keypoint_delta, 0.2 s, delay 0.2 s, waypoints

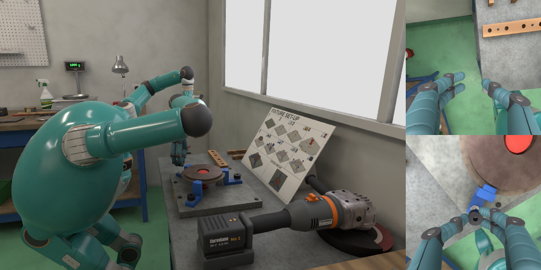R -92 368 959, 1 100 -3, -32 -2 -95, 16, tips 0 -15 145, 12 17 146, -12 19 146. L -80 266 1315, 0 100 0, 6 0 -100, 29, tips 0 23 145, 12 -23 147, -12 -22 146. Base. Camera 455, 0 26 97, 100 1 0

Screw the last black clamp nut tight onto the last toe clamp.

R501522501496500483505500511t500522488i500481492m500482493 L501500500500501504500501495t500500500i500499500m500502499 B500500500
